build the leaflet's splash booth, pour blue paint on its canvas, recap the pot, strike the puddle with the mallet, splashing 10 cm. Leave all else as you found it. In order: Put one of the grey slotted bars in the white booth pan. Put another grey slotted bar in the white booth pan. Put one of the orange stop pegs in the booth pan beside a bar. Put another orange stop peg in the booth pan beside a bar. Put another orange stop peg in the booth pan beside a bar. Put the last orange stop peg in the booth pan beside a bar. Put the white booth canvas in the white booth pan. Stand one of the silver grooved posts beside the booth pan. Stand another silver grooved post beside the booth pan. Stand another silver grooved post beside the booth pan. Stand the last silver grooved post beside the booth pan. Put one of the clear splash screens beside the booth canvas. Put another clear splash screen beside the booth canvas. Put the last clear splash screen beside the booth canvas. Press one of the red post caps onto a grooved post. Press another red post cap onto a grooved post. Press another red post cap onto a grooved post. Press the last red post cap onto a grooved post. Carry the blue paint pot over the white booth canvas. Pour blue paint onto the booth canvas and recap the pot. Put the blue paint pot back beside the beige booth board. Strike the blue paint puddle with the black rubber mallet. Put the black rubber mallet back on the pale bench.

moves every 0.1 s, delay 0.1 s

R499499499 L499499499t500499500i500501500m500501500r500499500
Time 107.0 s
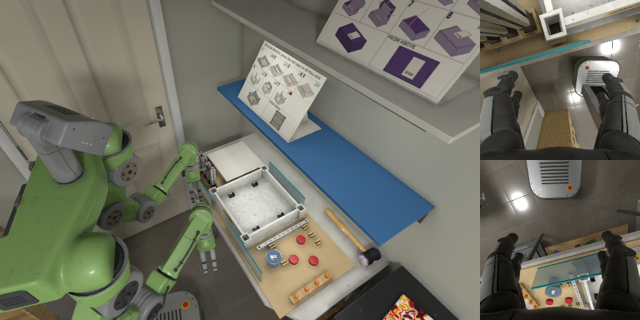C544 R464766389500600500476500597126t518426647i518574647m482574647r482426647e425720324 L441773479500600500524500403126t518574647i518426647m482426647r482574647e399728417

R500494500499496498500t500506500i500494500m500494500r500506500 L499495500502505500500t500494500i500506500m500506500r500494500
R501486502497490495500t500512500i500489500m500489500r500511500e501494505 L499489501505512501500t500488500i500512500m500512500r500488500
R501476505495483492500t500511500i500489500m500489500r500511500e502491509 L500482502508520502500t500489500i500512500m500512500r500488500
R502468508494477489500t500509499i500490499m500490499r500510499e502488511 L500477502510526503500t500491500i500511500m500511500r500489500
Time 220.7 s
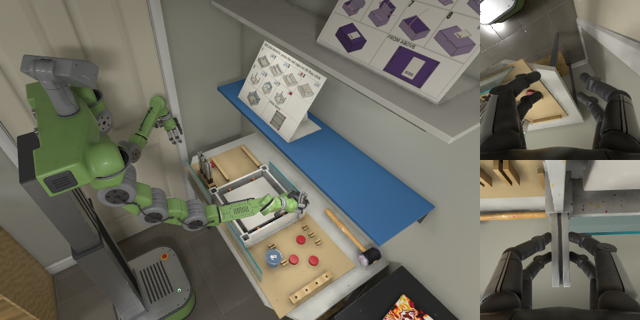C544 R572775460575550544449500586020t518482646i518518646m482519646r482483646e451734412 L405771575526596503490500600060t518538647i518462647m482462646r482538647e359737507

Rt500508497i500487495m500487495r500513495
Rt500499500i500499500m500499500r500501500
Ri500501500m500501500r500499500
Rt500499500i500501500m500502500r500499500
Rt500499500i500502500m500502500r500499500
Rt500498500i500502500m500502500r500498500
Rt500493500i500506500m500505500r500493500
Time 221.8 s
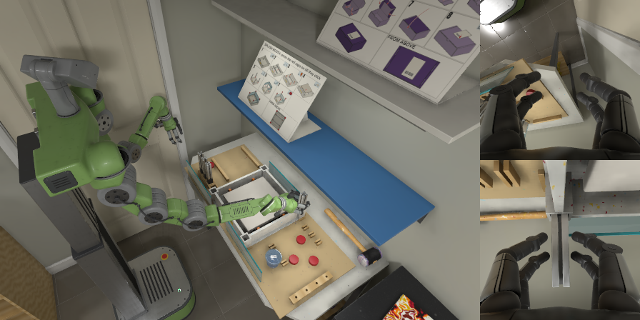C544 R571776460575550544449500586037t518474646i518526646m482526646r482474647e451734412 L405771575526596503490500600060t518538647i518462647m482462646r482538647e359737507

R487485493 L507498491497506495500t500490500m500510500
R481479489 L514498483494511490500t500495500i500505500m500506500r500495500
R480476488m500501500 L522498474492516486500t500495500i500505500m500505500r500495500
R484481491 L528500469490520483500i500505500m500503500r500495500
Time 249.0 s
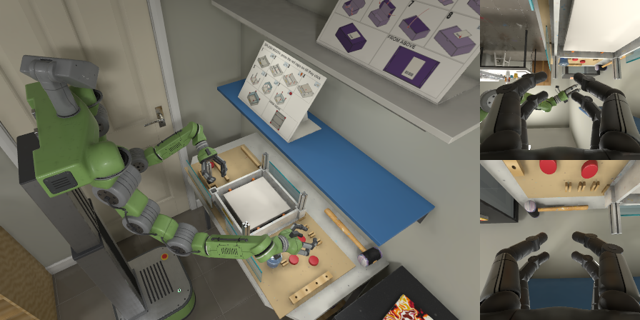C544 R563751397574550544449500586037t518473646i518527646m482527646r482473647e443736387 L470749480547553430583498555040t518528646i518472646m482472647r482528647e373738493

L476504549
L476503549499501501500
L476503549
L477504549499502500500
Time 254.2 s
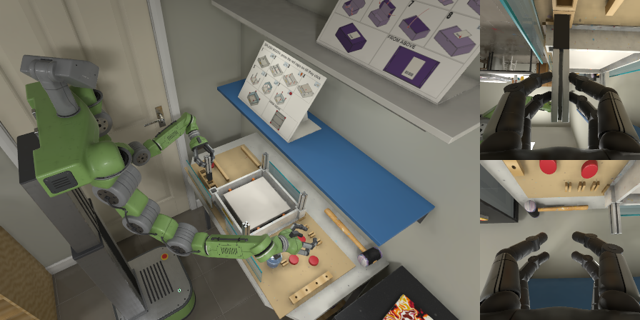C544 R563751397574550544449500586037t518473646i518527646m482527646r482473647e443736387 L455759509544553427586500552020t518519646i518482646m482483646r482518646e371737503

L512490458500500500500
L511500466
L507506478
L502505490499500499500
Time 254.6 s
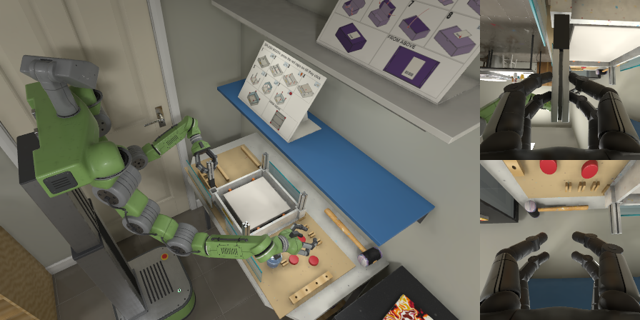C544 R563751396574550544449500586037t518473646i518527646m482527646r482473647e443736387 L461754492543554427586501551020t518519646i518482646m482483646r482518646e370738497

hold
L499499501
hold
L499500500
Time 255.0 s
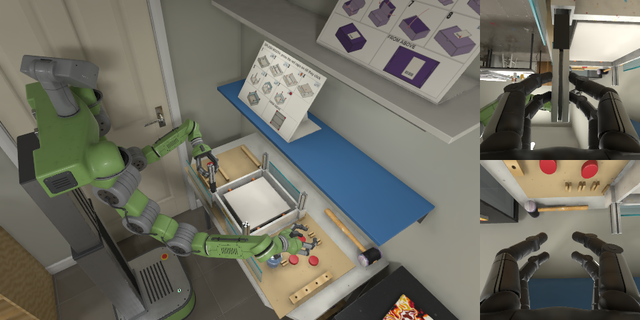C544 R563751397574550544449500586037t518473646i518527646m482527646r482473647e443736387 L462755490543553427586501551020t518519646i518482646m482483646r482518646e370739496

L499502499501500500500
L500505498502500500500
L500506498
L499506500
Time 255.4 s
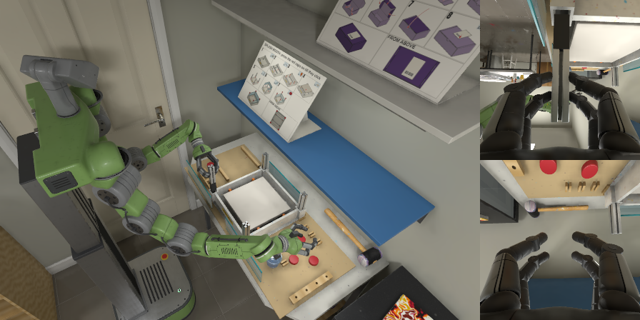C544 R563751397574550544449500586037t518473646i518527646m482527646r482473647e443736387 L462757489543554428586500551020t518519646i518482646m482483646r482518646e370739496

L499506500
L499505500
L498503500
hold
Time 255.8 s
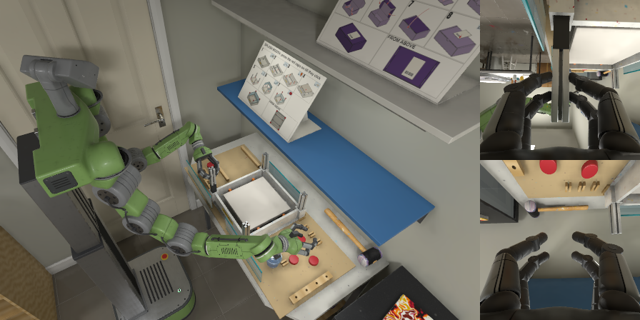C544 R563751397574550544449500586037t518473646i518527646m482527646r482473647e443736387 L462759489543554428586500551020t518518646i518482646m482483646r482518646e370740495

hold
hold
L498511501
L498522501500501500500
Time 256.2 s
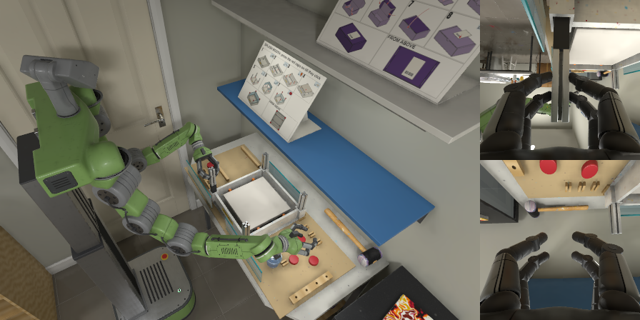C544 R563751397574550544449500586037t518473646i518527646m482527646r482473647e443736387 L462760489543554428586500551020t518518646i518482646m482483646r482518646e370740495

L499526501
L499524501
L498519501
L498513501
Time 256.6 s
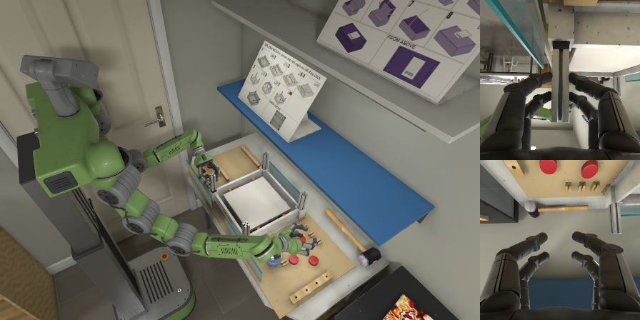C544 R563751397574550544449500586037t518473646i518527646m482527646r482473647e443736387 L462771489542554427586500550020t518518646i518482646m482483646r482518646e369742495

L498506501
hold
L498500501
hold
Lt500487495i500519492m500520492r500480492
Lt500496499i500507498m500507498r500493498
Lt500501500i500499500m500499500r500501500
Lt500501500i500499500m500499500r500501500
Lt500502500i500498500m500499500r500501500
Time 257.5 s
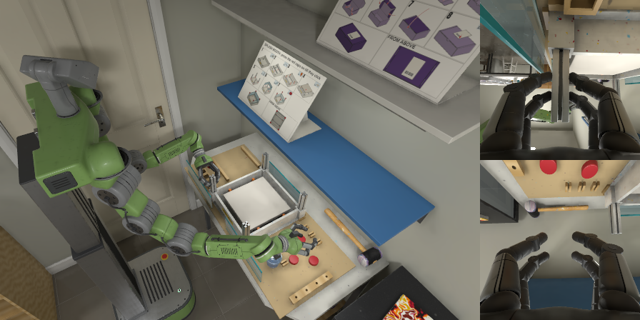C544 R563751397574550544449500586037t518473646i518527646m482527646r482473647e443736387 L462774489543554427586500551023t518520646i518481646m482481647r482520646e369743495

L499500500t500502500i500498500m500498500r500502500
Lt500506500i500494500m500493500r500506500
Li500494500m500493500r500506500
hold
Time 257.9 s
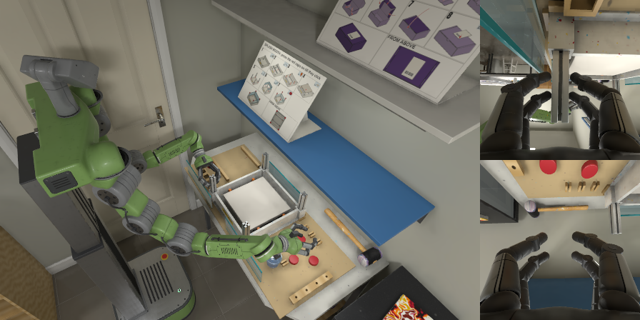C544 R563751397574550544449500586037t518473646i518527646m482527646r482473647e443736387 L462774489543554427586500551031t518524646i518477646m482477647r482524647e369743495

Lr500502500
L498498502
L494490508i500499500
L490481515t500498500i500503500m500503500r500497500
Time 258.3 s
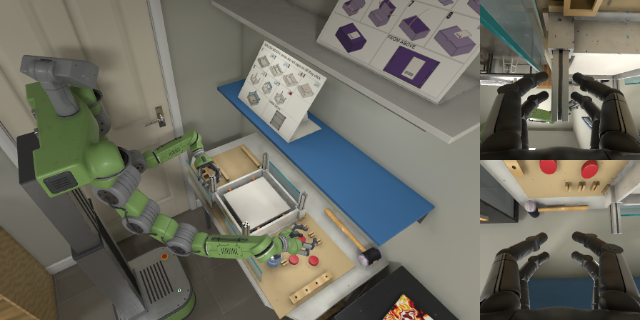C544 R563751397574550544449500586037t518473646i518527646m482527646r482473647e443736387 L462773490543554427586500551037t518527646i518474646m482473647r482527647e369743495

L486473522500497500500t500492500i500505500m500506500r500495500
L484470526500494501500t500490500r500495500
L483471532500485502500t500496500i500505500m500506500r500495500
L483473538500477503500t500497500i500505500m500506500r500495500
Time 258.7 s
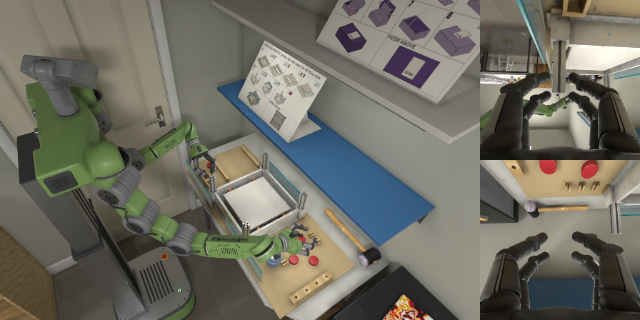C544 R563751397574550544449500586037t518473646i518527646m482527646r482473647e443736387 L456762500548555431582500557025t518519646i518478646m482478647r482522647e367741496

L483481544500474503500i500505500r500495500
L486487549500473504500t500491497i500512496m500513495r500488496
L489491551500472505500t500499500i500501500m500501500r500498500
L490492551499472506500i500499501
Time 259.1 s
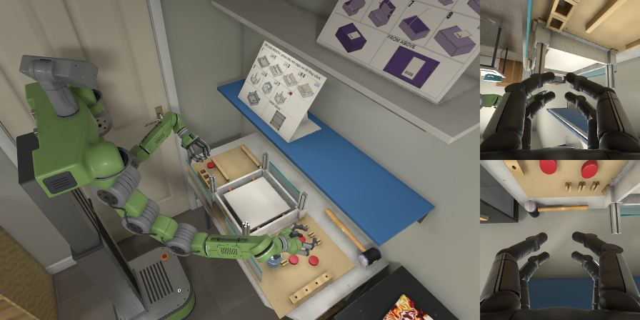C544 R563751396574550544449500586037t518473646i518527646m482527646r482473647e443736387 L451755519567558454554504584011t518514645i518486645m482487645r482514645e359740494

L490491551499471506500
L489491550500470506500
L487491549501469505500m500499500
L484491549501468504500
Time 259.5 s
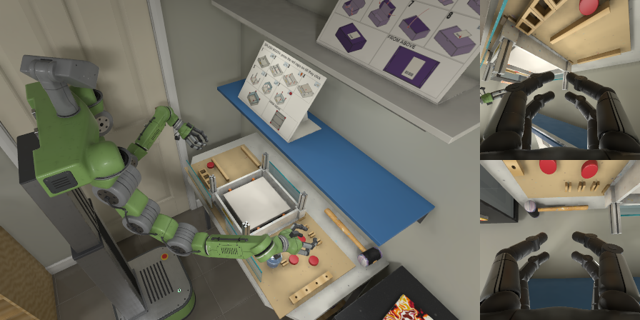C544 R563751397574550544449500586037t518473646i518527646m482527646r482473647e443736387 L447752542575564483515508599017t518517646i518483647m482484647r482517647e357740494

L482492548502468504500
L479494548502467503500
L476497546503467503500
L472499544503467503500
